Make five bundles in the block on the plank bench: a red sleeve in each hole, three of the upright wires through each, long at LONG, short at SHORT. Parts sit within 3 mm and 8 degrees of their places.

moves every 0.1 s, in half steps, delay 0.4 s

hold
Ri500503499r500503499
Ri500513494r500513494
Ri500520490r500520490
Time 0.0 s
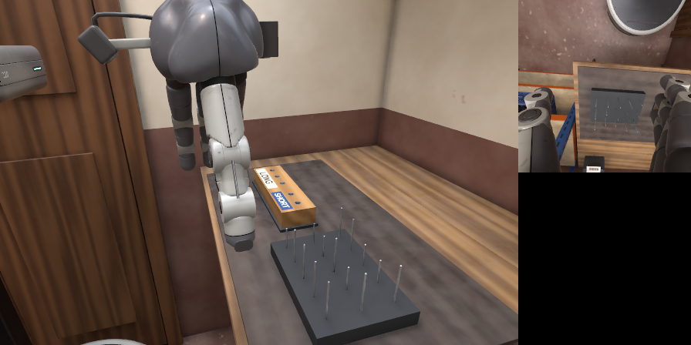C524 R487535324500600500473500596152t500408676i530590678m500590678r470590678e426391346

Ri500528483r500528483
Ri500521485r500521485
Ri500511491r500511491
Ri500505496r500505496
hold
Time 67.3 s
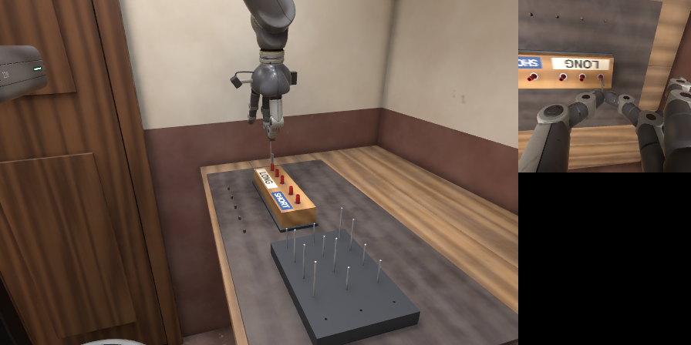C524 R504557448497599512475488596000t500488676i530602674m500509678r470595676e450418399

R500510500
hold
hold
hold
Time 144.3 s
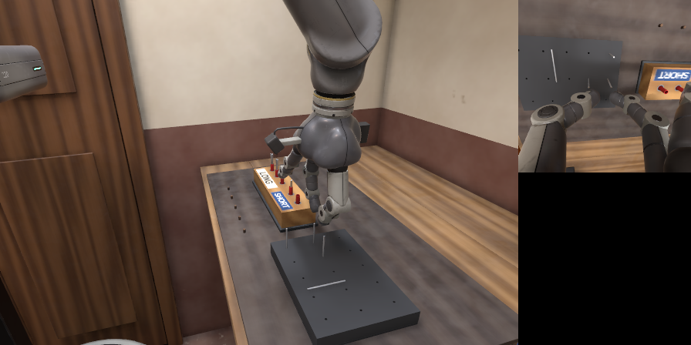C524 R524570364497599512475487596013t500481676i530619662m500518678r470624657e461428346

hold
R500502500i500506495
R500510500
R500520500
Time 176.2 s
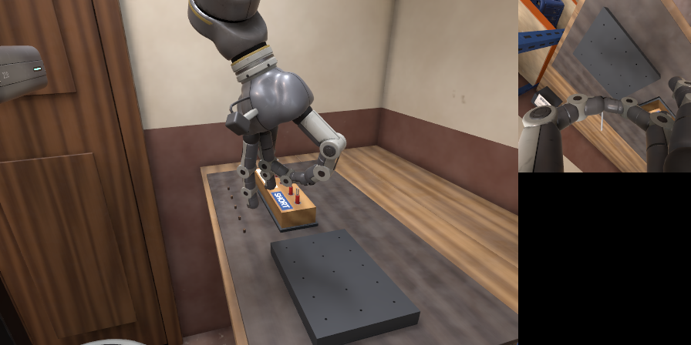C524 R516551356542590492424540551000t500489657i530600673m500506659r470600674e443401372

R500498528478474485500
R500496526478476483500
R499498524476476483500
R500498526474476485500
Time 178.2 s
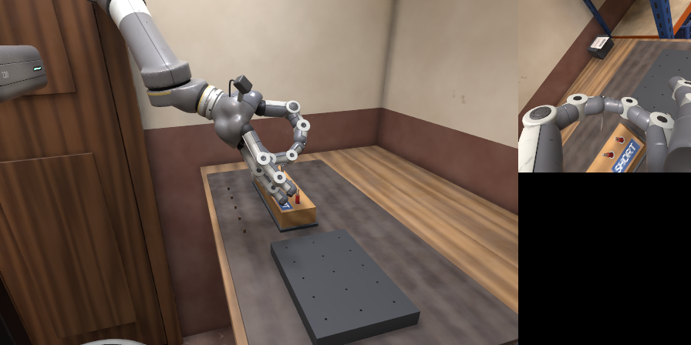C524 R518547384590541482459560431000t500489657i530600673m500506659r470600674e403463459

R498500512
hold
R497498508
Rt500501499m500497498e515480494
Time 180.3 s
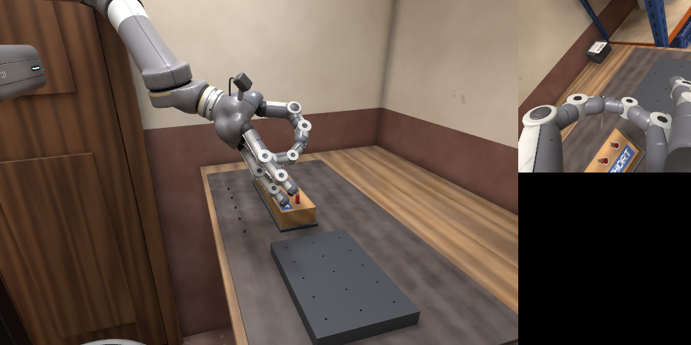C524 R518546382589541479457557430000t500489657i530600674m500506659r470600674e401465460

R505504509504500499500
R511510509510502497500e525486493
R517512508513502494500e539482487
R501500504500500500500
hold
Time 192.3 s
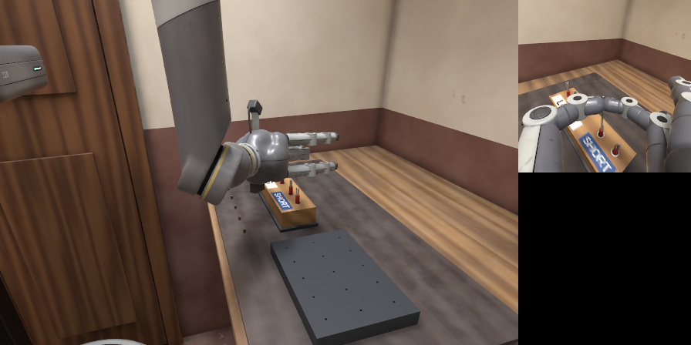C524 R513557409550518585587494450000t500489657i530600674m500506659r470600674e468446344

R507502481508518497500
R506502483506512497500
R502500488504508497500
R501500494
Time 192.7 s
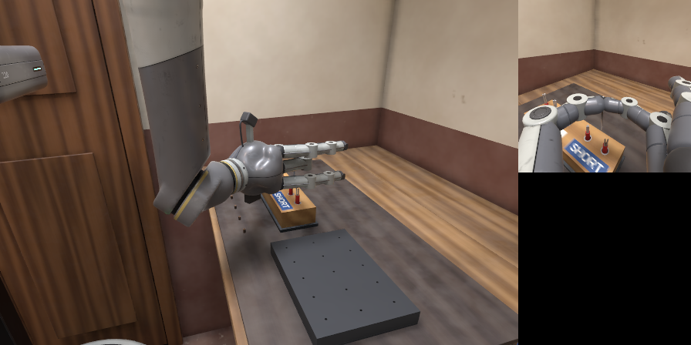C524 R516557402568505573573498432000t500489657i530600674m500506659r470600674e467456334

R500500500502502500500
hold
R500500500
hold
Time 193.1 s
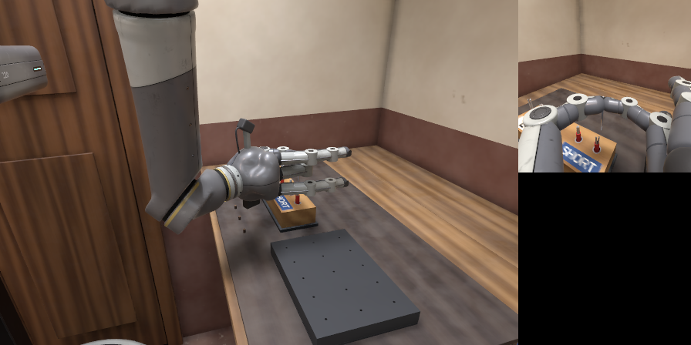C524 R518557398575501566566499425000t500489657i530600674m500506659r470600674e466460330

R500502500
R502516498
R501530496
R499534496
R501530496
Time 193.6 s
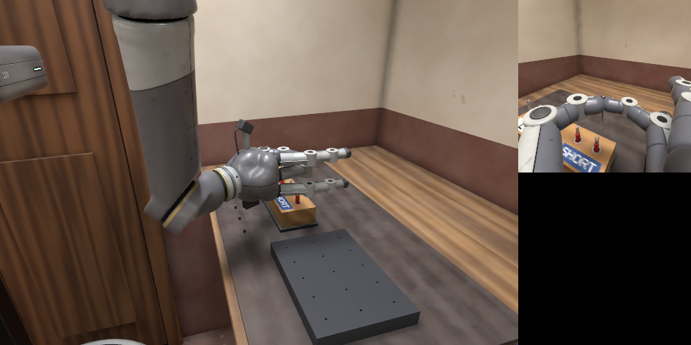C524 R518557398576500565565500424000t500489657i530600674m500506659r470600674e466461330

R500518498
hold
hold
R500500502
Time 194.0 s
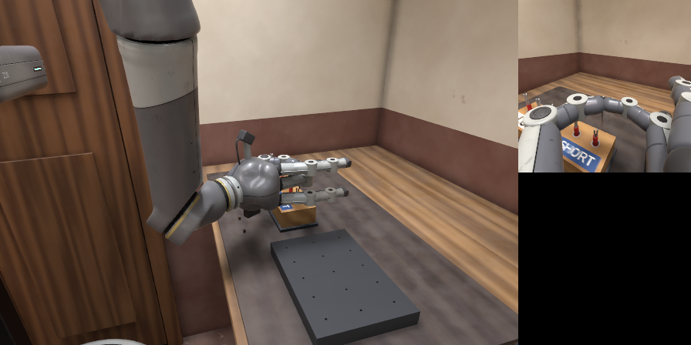C524 R518562397576500565565500424000t500489657i530600674m500506659r470600674e467466329

R503502508
R506502515
R502504518
R496504515
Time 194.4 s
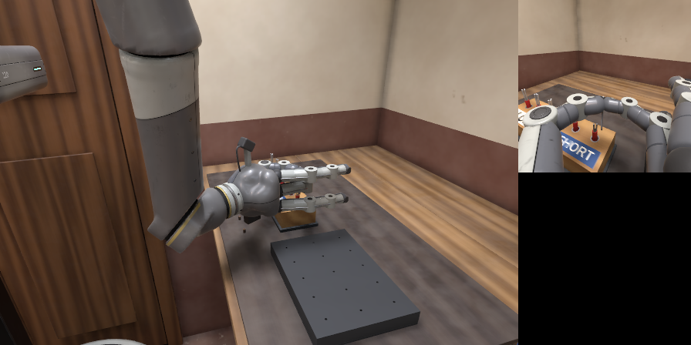C524 R518565397576500565565500424000t500489657i530600674m500506659r470600674e467469329

R493502507
R492502499
R496504497
R498506498
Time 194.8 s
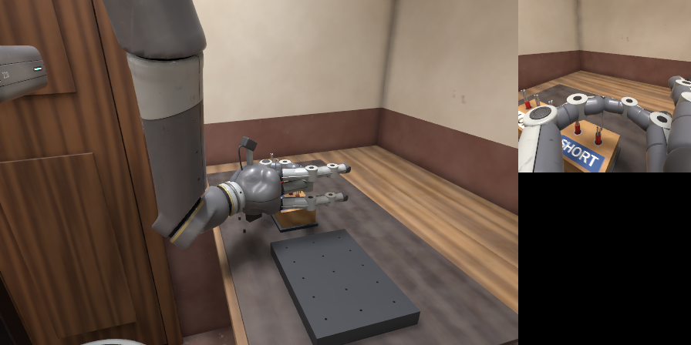C524 R519565400576500565565500424000t500489657i530600674m500506659r470600674e468470331

R500510500
R500512500
hold
hold
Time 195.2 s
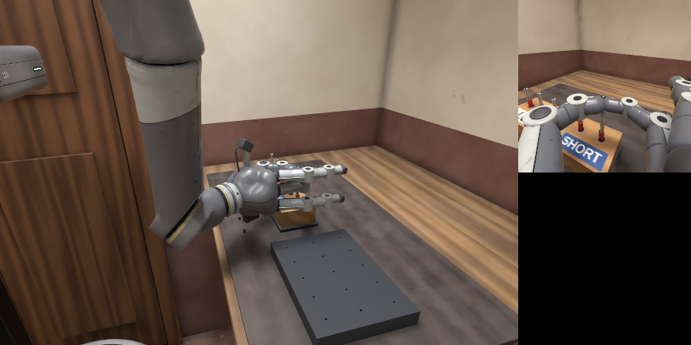C524 R518566400576500565565500424000t500489657i530600674m500506659r470600674e468471331

hold
hold
hold
R500508500
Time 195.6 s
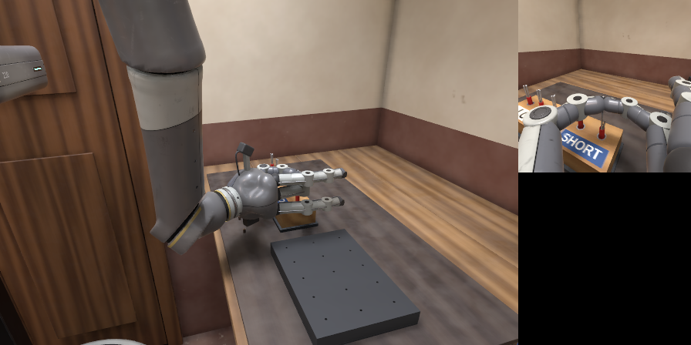C524 R518568400576500565565500424000t500489657i530600674m500506659r470600674e468473331

R500518500
R500522500
R500520500t500501500m500496497
Rm500499499
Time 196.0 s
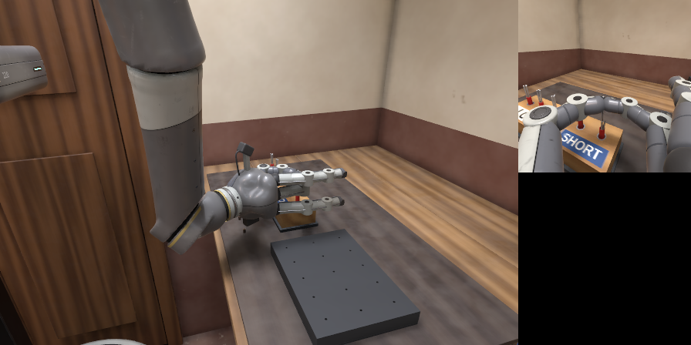C524 R518568400576500565565500424000t500489657i530600674m500506659r470600674e468472331

R500502500t500499500m500501500
Rt500497500m500502500
Rt500496500m500504500
Rt500492500i500507496m500509500r500507496
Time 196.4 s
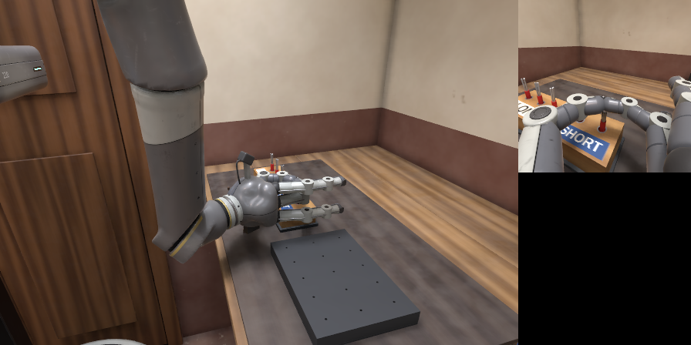C524 R518573400576500565565500424000t500489657i530600674m500506659r470600674e468477331

Rt500495500i500515490m500509500r500515491
Rt500496501i500516490r500518488
Ri500515489m500503501r500515489
Ri500510492r500510492
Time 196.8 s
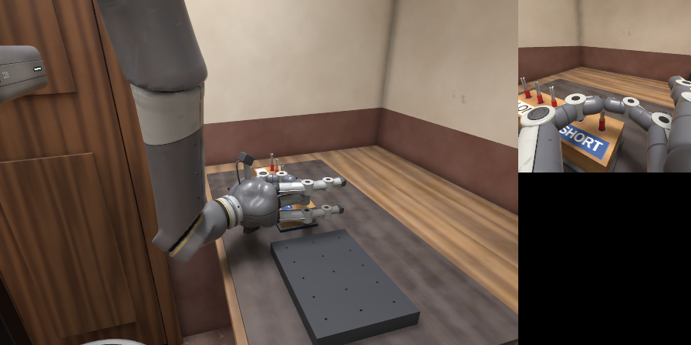C524 R518573400576500565565500424000t500486657i530600674m500509659r470600674e468477331

Ri500507494r500506495
Rr500504497
hold
Ri500501499r500501499
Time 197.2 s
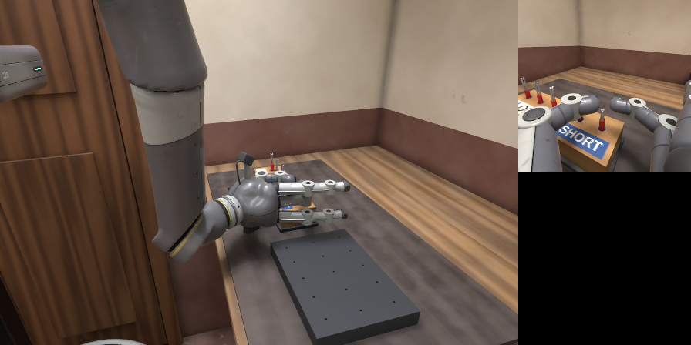C524 R518573400576500565565500424012t500481658i530618662m500517660r470619661e468477331

hold
R500498500
R500482500r500503497
R500462500
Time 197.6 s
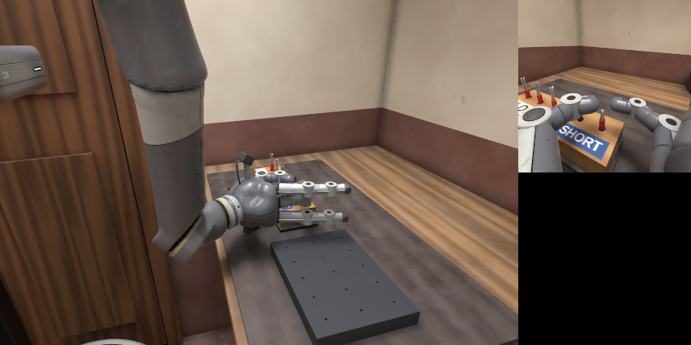C524 R518573400576500565565500424013t500480658i530624657m500517660r470625657e468477331

R500436500
R500420502
R500430502r500504496
R500452500
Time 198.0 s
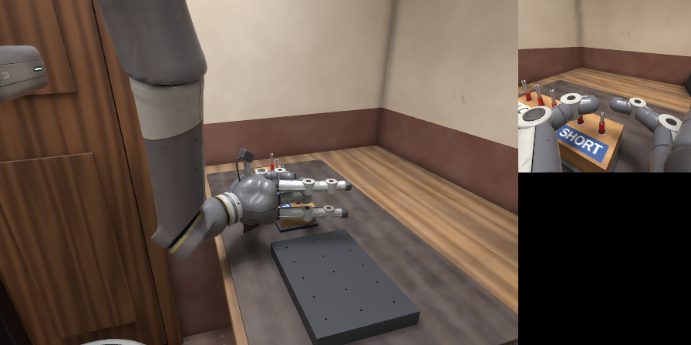C524 R518570400576500565565500424013t500480658i530624657m500517660r470621660e468475331

R500476500
Rr500503497
hold
Rr500503497
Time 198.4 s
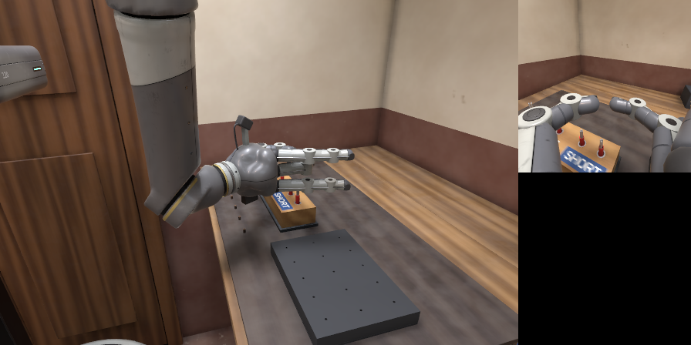C524 R518555401576500564564500424013t500480658i530624657m500517660r470622659e467460331

hold
hold
Rr500503497
hold
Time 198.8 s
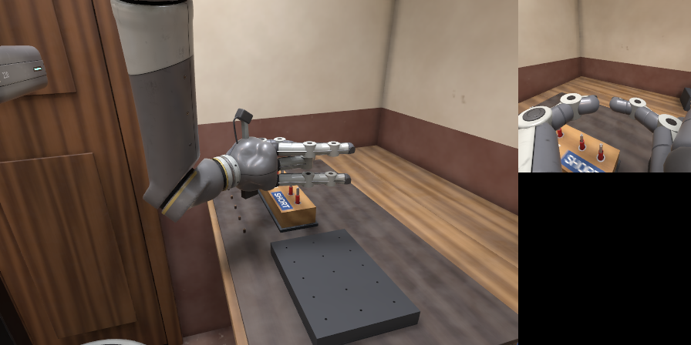C524 R518553401576500565565500424013t500480658i530624657m500517660r470621660e466457331

hold
Rr500503497
hold
Rr500503497
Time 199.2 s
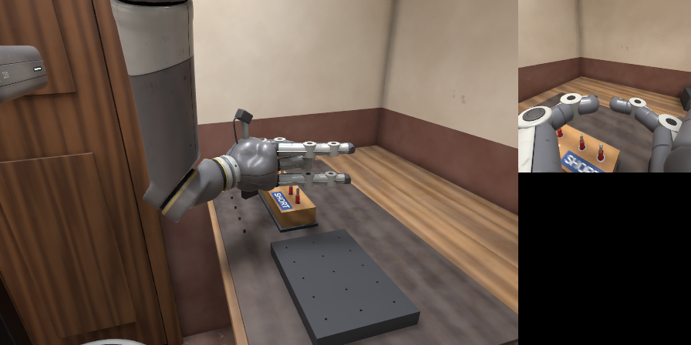C524 R518553401576500565565500424013t500480658i530624657m500517660r470620661e466458330

Rr500503497
Rr500503497
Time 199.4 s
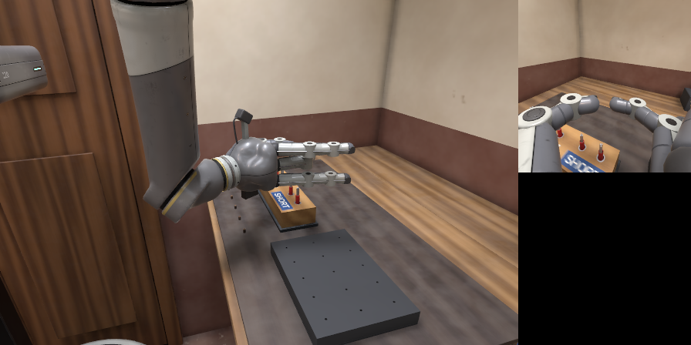C524 R518553401576500565565500424013t500480658i530624657m500517660r470620661e466458330

Rr500503497
Rr500503497
Rr500504496
hold
Rr500506495
hold
hold
Rr500505496
Rr500505496
Rr500505496
Rr500504496
done
